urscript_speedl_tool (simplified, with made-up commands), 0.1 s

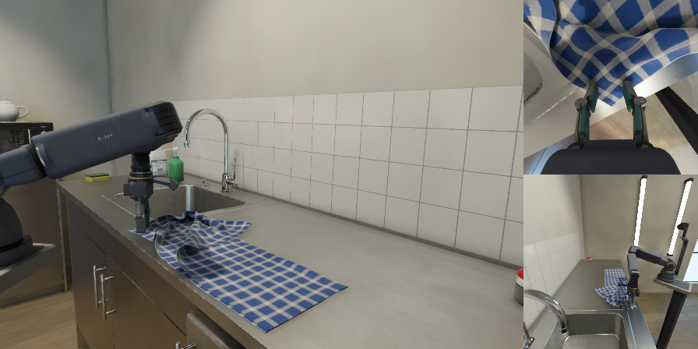R -340 321 986, 0 100 -1, 9 -1 -100, 42. Camera 1247, 0 17 99, 100 -2 0

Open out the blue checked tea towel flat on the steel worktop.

speedl(in_tool([-0.086, -0.045, 0.000, 0.00, 0.00, 0.50]), a=5)
rq_move(143)
